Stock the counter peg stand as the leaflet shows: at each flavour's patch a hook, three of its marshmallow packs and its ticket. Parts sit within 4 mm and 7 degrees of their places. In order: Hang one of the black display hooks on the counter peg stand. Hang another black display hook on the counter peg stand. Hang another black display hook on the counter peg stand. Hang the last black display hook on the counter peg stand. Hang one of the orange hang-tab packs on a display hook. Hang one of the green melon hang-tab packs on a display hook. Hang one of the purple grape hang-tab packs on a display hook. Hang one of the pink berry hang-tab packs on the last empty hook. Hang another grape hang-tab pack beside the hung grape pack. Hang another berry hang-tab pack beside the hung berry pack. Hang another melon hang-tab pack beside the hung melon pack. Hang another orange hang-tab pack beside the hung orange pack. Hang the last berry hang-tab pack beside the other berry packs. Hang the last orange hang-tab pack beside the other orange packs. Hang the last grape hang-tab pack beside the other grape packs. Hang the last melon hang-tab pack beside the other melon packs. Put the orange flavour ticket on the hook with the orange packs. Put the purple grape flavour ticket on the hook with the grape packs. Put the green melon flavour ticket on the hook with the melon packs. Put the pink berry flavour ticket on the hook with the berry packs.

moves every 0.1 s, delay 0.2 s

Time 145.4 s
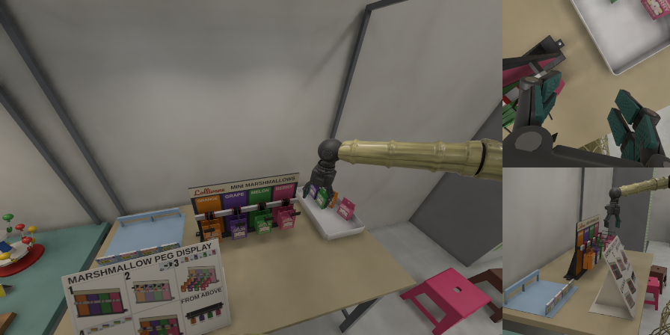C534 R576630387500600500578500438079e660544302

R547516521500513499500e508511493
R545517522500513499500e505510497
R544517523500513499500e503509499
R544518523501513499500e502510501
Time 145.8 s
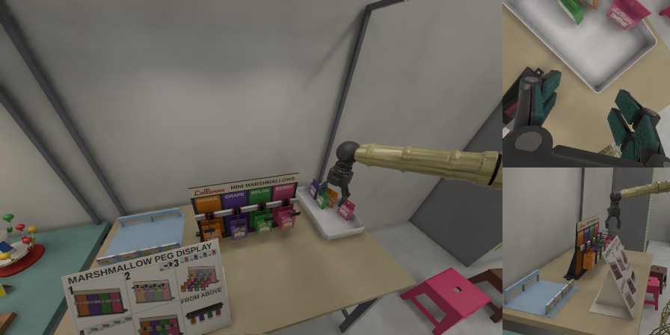C534 R598636396500600499563500423079e664550299

R543520523501513500500e501511503
R540522522501510500500e500512505
R534522518501506499500
R523518513
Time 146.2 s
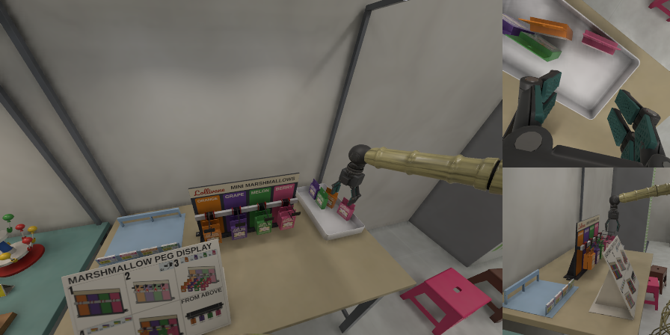C534 R617645406499600499547500412079e664554300

R512512508
R504506503
hold
R498500500500500500500
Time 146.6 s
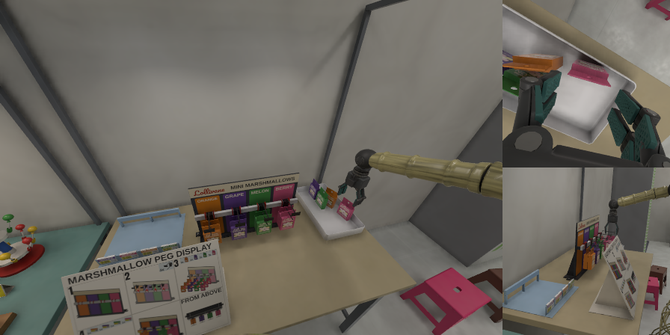C534 R627653411500600500544500410079e664557302

hold
hold
hold
hold
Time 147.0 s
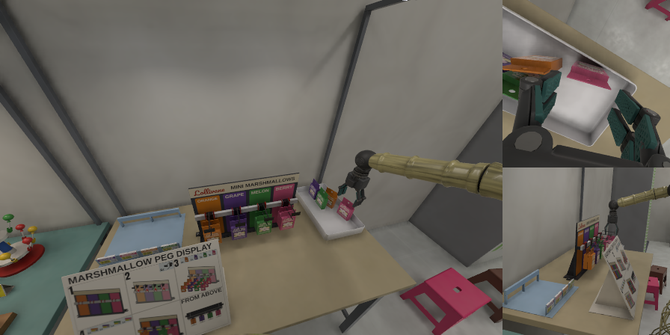C534 R626653411500600500544500410079e663557302

R499498500
R498498500
hold
hold
hold
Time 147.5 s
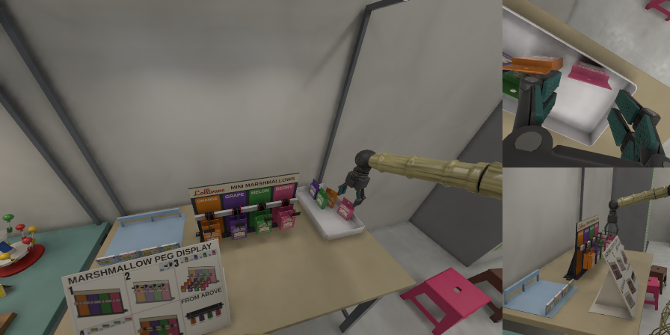C534 R626653411500600500544500410079e663557302

R500507499
R501514499
R501518499
R500518500
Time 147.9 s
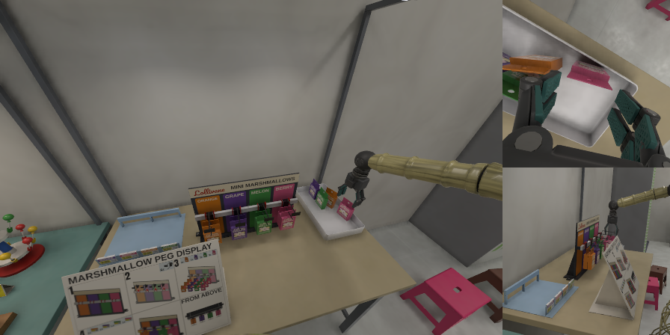C534 R627656411500600500544500410079e663557303

R499516500e499508504
R499511499500500500488e500507502
R500506499e501505500
Re500501500
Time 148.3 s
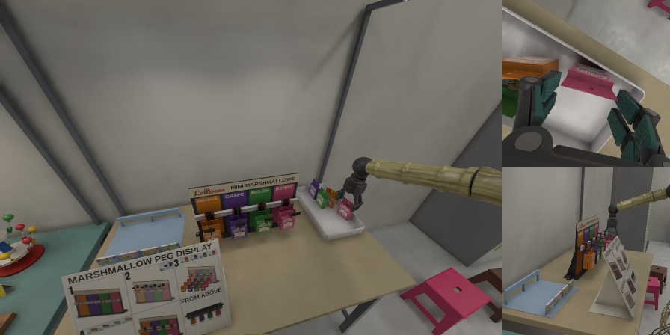C534 R627663411500600500544500410075e663560304

hold
R499499500
R499490500
R500478500
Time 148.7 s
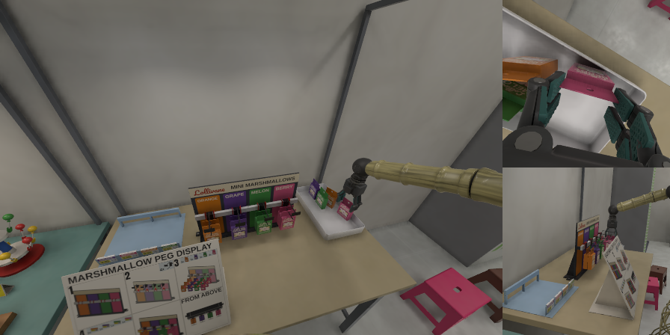C534 R627663411500600500544500410069e663560304

R499467499e504491491
R498463499e503490492
R497469498e502489493
R494479495500499500500e502492494
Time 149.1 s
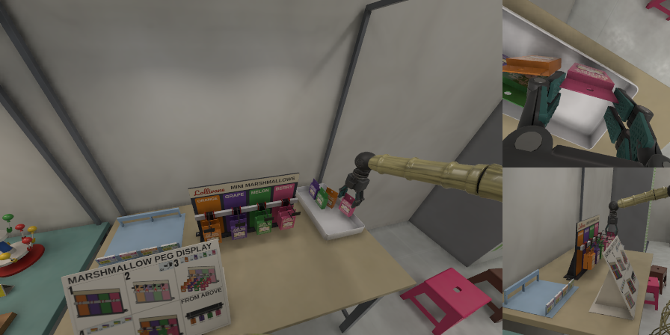C534 R627651411500600500544500410069e664556301

R485482485500494500500e505495490
R475481475500488499500e507495486
R467483469500482499500e508496484
R462487466500478500500
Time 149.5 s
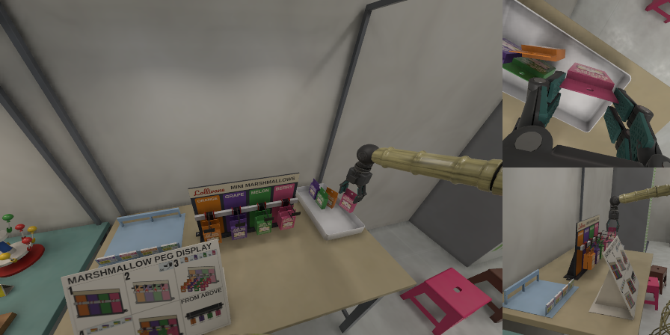C534 R620642404500600500552500415069e666553296

R461489465499476500500
R462490464499476500500
R461491463499476501500e506500489
R461492463499476501500e504502493
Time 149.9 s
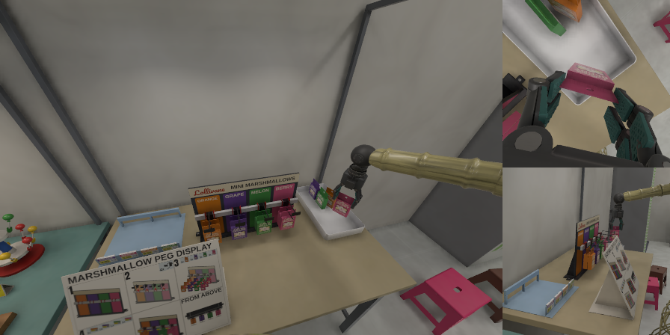C534 R604637389501600500578500438069e669551291

R462492464499476500500
R462492464500476500500
R461491463500476501500
R460491464499476501500
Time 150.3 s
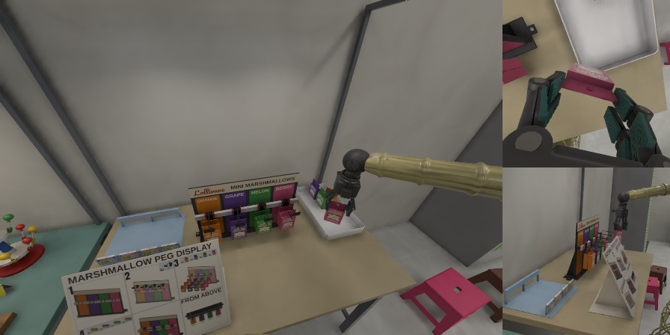C534 R588633373501600501595500469069e670551288

R457492469499476500500e493492511
R454493476499476500500e487490520
R450494484499477500500e480485529
R449495492499480500500e474483536
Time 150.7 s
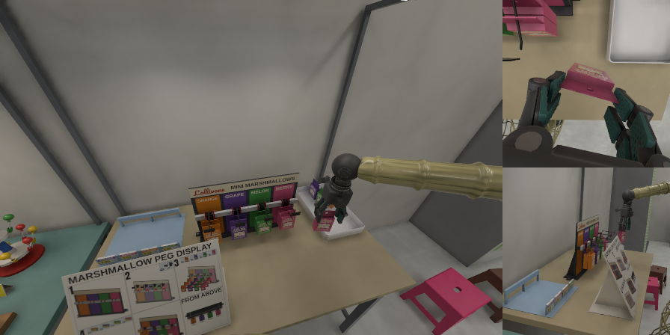C534 R570630360501600500600499505069e667547292

R455499497499488501500
R464504500500495501500
R476509500
R485510500
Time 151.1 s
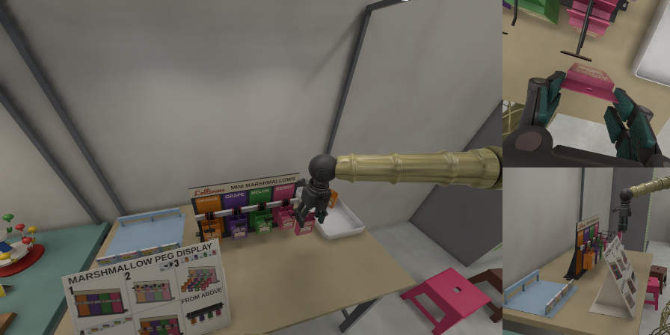C534 R552630358501600500597499524069e656540306

R493506500
R498502500
hold
hold
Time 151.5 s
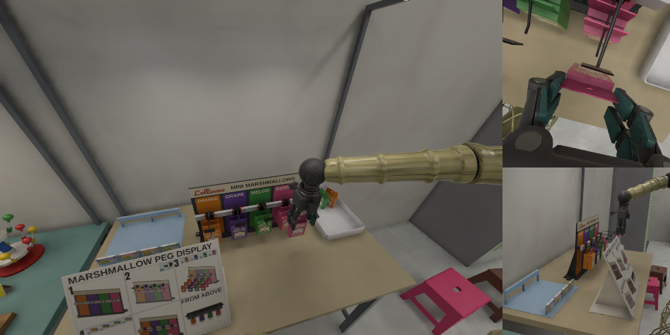C534 R548632358500600500597500524069e653540310

R499500500
hold
R499501500
hold
hold
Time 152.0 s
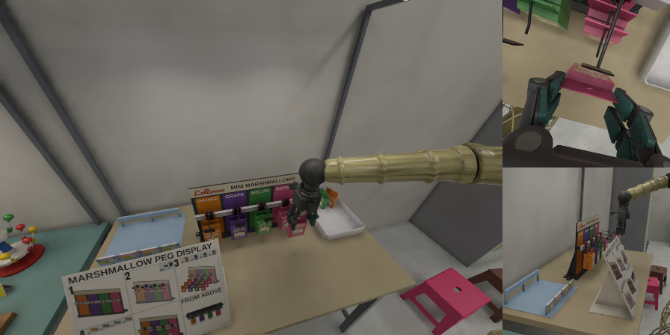C534 R548633358500600500597500524069e653540310

hold
R499509504499500500500e498506505
R499518507e495510510
R498524510e494510512
R498523511e493509512
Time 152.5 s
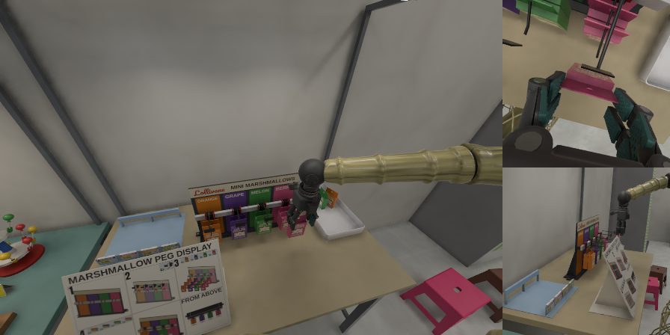C534 R548635359500600499597500524069e652542312

R497518511500501500500e493507511
R496512510e493505510
R497507512500500500500e494503508
R497505512e493503508
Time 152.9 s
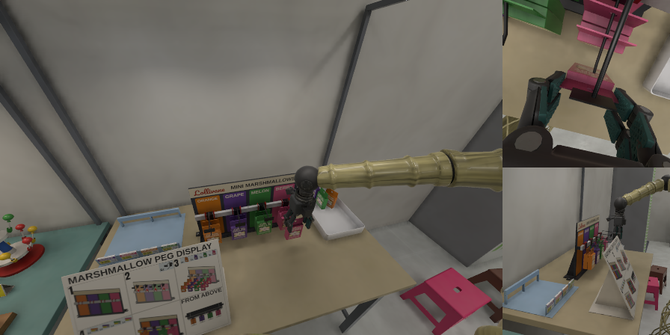C534 R546645364500600498597500524069e649545317

R497504512
R497503512
R497503512
R497503510
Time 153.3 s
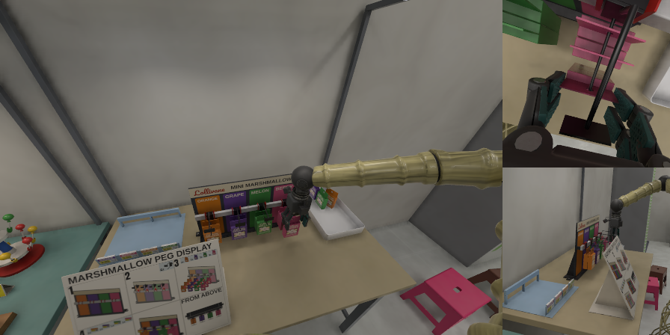C534 R545647369500600498597501524069e646546320

R498501506
R499500502
hold
hold
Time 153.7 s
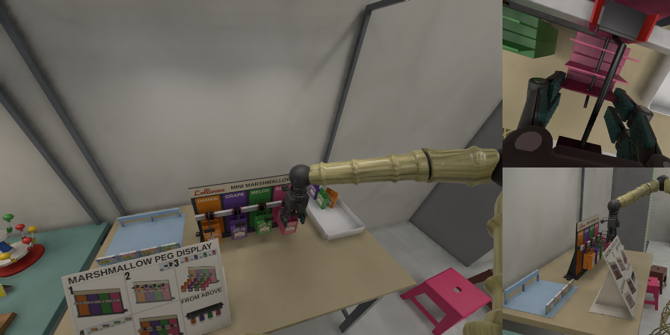C534 R544648373500600498597501524069e645546322

hold
R499500500500500500513
hold
hold
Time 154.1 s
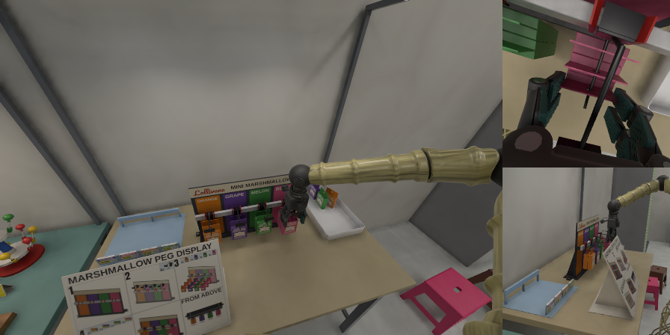C534 R544648373500600498597501524069e645546322

hold
R500498499
R500491498
R500484497e503495495
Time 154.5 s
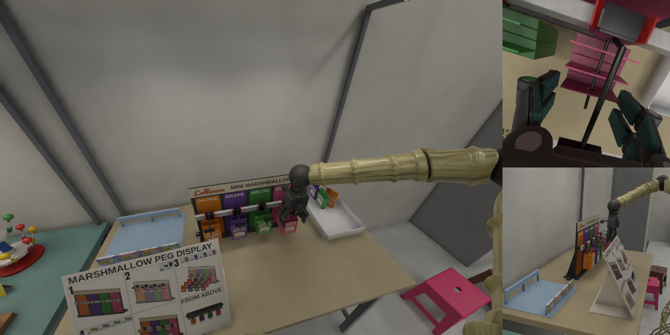C534 R544648373500600498597501524082e645546322

R500479498e503494494
R500475501e502491494
R499467509e499487495
R500460516500498500500e497485496
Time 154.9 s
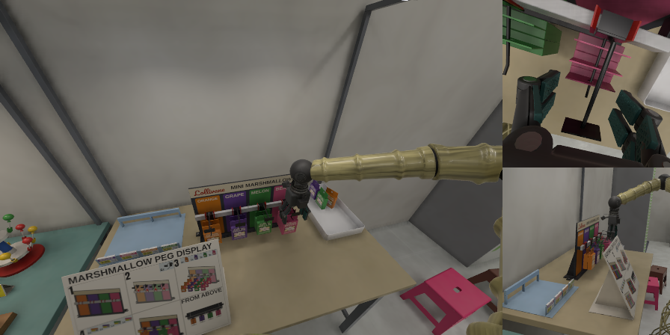C534 R544640372500600498597501524082e646543319

R509462522500491500500e501490494
R521472525500483499500e506497492
R533487528500476500500e511506491
R540497531500471500497e514511490
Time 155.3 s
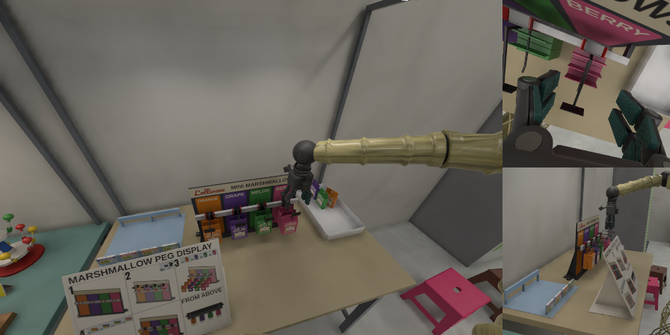C534 R549624381500600498593500536082e647539317

R542506531501469500500e513515492
R541511531501468500500e511517494
R540513531501469499500e508516497
R540515531501469499500e507515498
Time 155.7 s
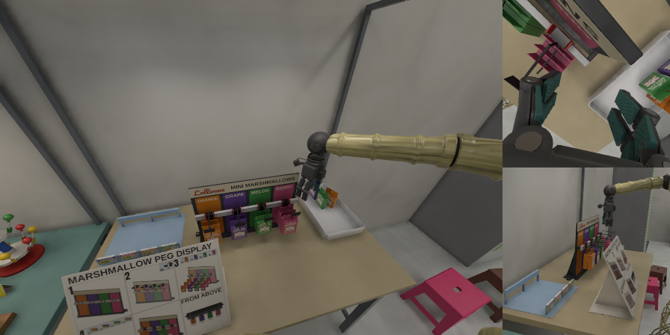C534 R566625395500600498567501574079e652545313

R540515531501469500500e505514500
R540517532501468500500e504513500
R539517531502468500500e502516503
R539517531502469499500
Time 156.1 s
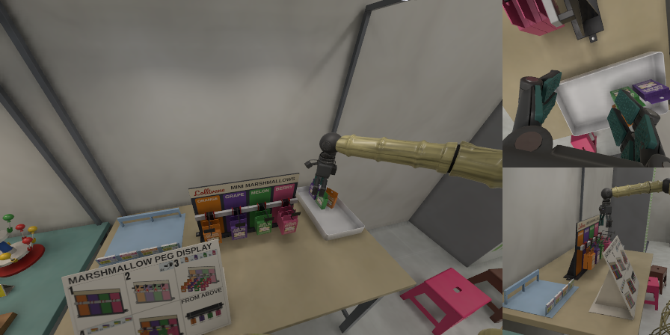C534 R584633409500600498526502597079e654551313

R540518531501469499500
R539519531501468500500
R537520531501468500500e496518509
R537520531502469500500
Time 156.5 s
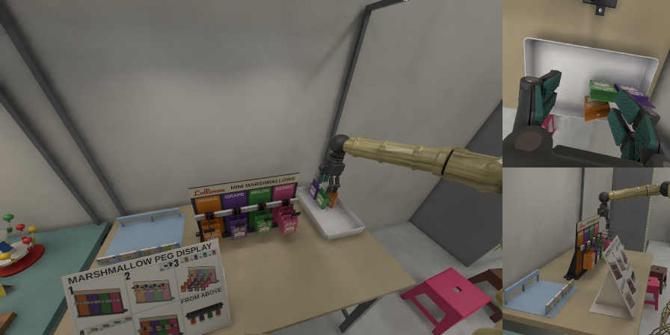C534 R602640422500600499479501598079e653557316

R534522528501474499500
R529522524501480499500
R520518517501488499500
R511513510
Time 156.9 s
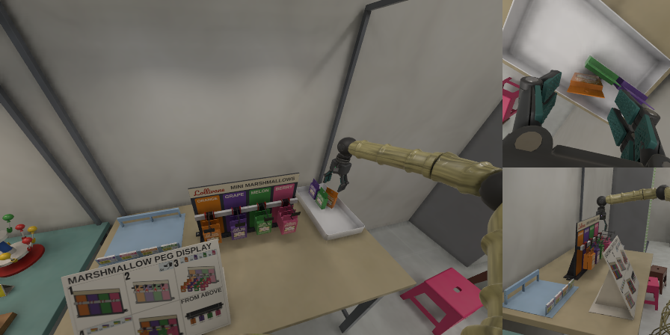C534 R617650434500600499443501582079e650564321

R504506504501499500500
R500502501
hold
R499500500501500499500
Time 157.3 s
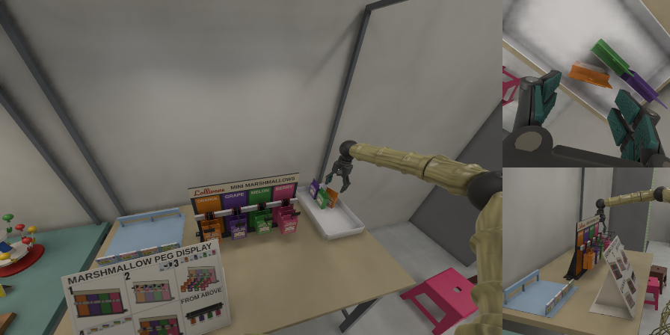C534 R620653437499600499439500579079e649566323

hold
R499499499
R499500499
R498506499
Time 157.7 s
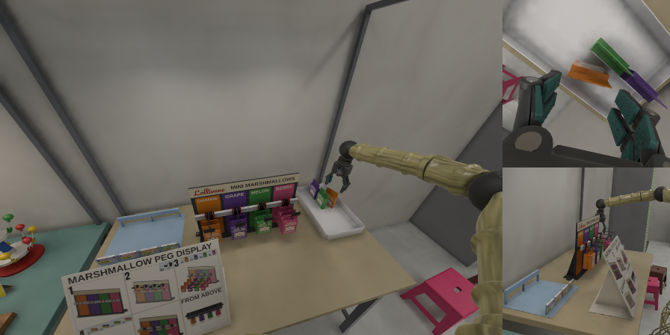C534 R620653437500600500439500579079e649566323

R498512499e500507501
R498517500500499500500e499509502
R499518500e499509502
R499515500e499508502
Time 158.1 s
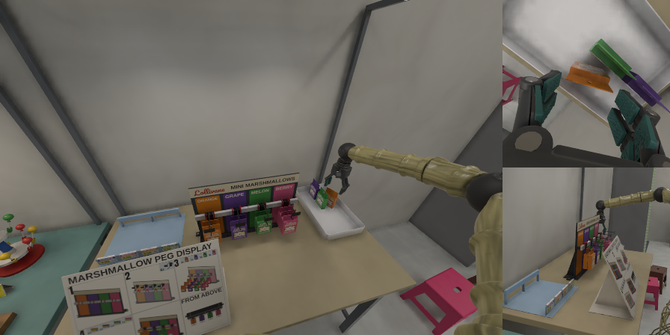C534 R619658437500600500439500579079e648568324

R499511499500500500488
R499506499
hold
R499500500
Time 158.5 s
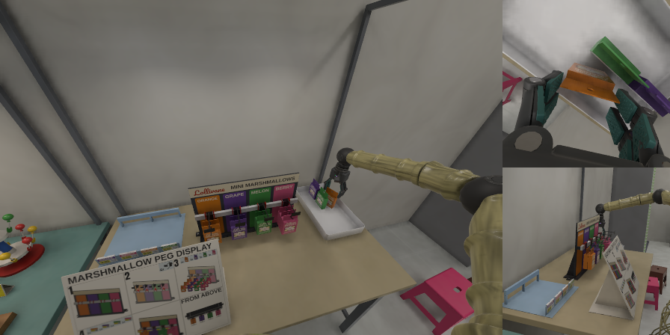C534 R619663437500600500439500579069e648571324

R499498500
R499488500
R499474500
R499458499e504485494
R499449499e504481492
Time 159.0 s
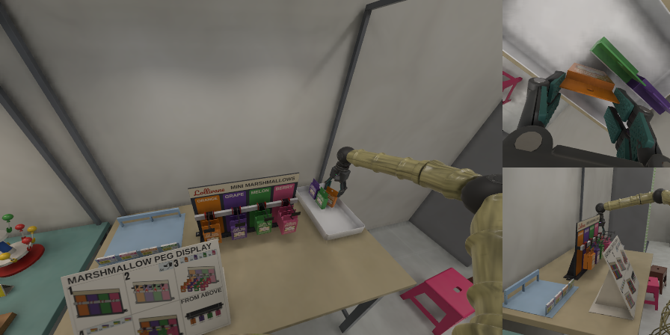C534 R619658437500600500439500579069e648568323

R499453499e502482495
R497462498e501485496
R490465493499501500500e502484494
R482463485500503500500e506484490
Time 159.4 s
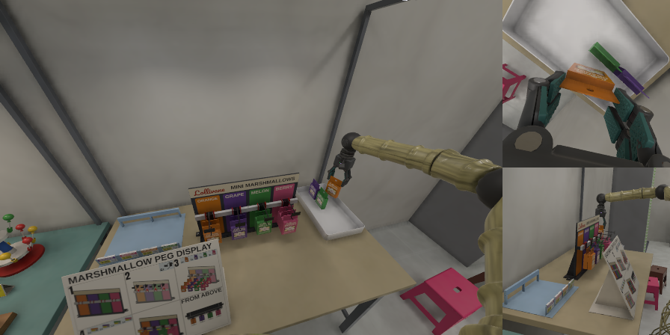C534 R619639436500600500439500579069e650561321

R470462474500511499500
R461465465500518499500
R454469460500522499500
R452473458499523500500e507484485
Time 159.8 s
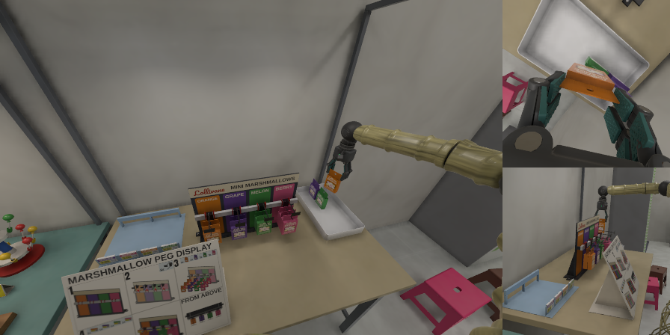C534 R607623426501600501451500587069e653552315

R451476457499524500500e505487488
R450478457499524499500e501485492
R449480457499523499500e498483495
R448482457499523499500e495483499
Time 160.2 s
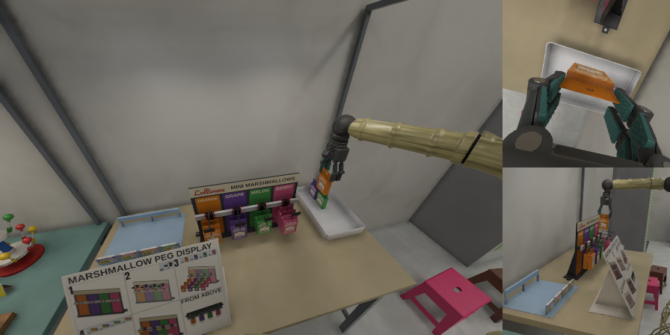C534 R587612408503600501485499599069e655545309

R448483457499523499500e492482502
R447485458498523500500e488481505
R447487459498523500500e485480507
R446488459498523500500e481478510
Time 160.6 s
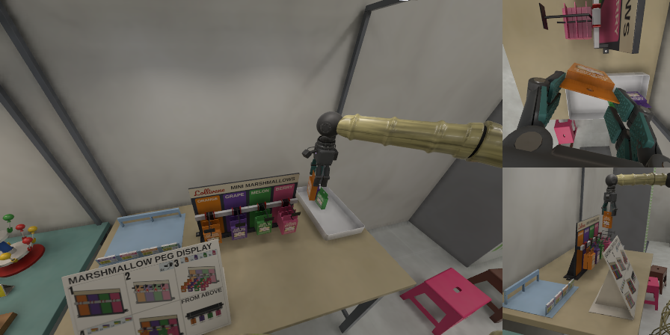C534 R565605389505600500519499598069e652537309

R446490458499524499500e479477512
R446492459499523499500e475477514
R444494460498523500500e471476515
R442495460498524500500e466474517
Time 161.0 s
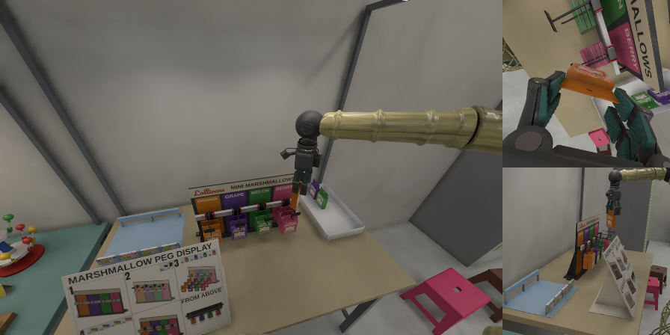C534 R542601371506600498552499586069e643527314

R441496462498523500500e461473518
R440498465498523500500e457474519
R439502468498523500500e452475520
R437505471498524500500e446476521
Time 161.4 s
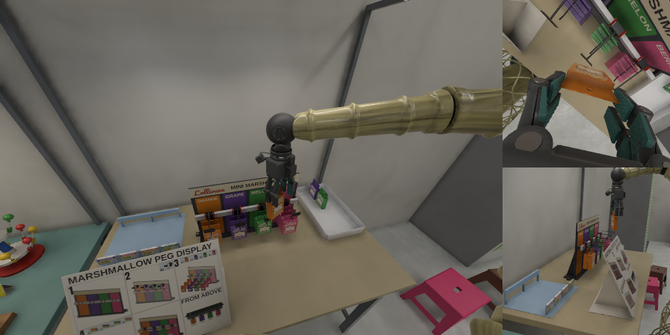C534 R518599355506600494578499563069e627515321

R435508475498524500500e442479521
R434511480499522501500e439484521
R434515485499516501500e437490522
R437518488499510501500e437496521
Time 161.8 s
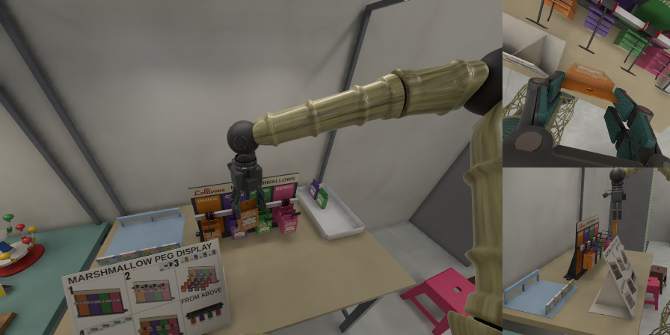C534 R490602344504600491595499532069e601505330

R444521491e443502519
R455521494e454506516
R470519496e469507512
R483514497e482506508
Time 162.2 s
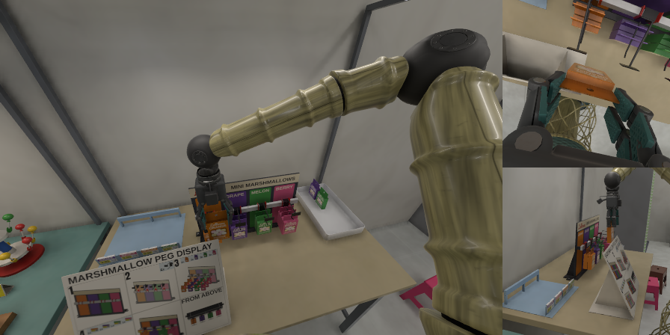C534 R467610339504599490597499524069e577505338

R492508499500501501500
hold
hold
hold
